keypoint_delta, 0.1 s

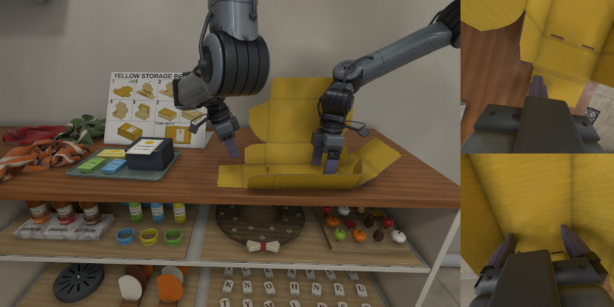R 276 361 674, -7 100 0, 1 0 100, 94. L 10 333 731, 32 94 6, 11 2 -99, 0. Base. Camera 383, 0 41 91, 100 1 0

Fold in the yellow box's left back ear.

R501516500499501500499500500 L490503545513496502515493511 B500500500
